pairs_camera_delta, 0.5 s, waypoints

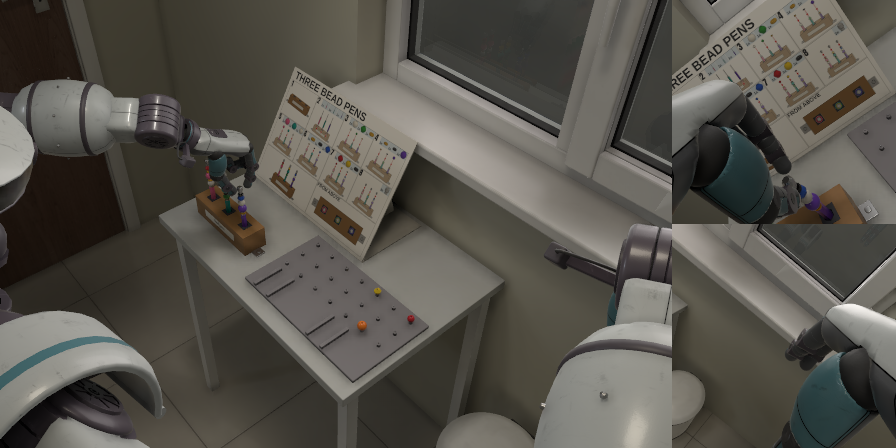R 345 142 811, -1 75 67, 64 -51 58, 119, tips 21 -14 152, 30 130 154, 6 130 155. L -211 -86 1483, 9 69 72, -80 48 -35, 5, tips 21 -41 153, 24 -78 155, 9 -55 84. Base. Camera 1823, 0 -74 -67

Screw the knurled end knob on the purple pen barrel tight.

R: position x=+0 y=+0 z=+0 | L: grip=-5 thumb thumb_x=+1 thumb_y=-14 thumb_z=-2 index index_x=+2 index_y=+14 index_z=-2 middle middle_x=+0 middle_y=+0 middle_z=+2 | base forward=+0 left=+0 turn_left=+0.0
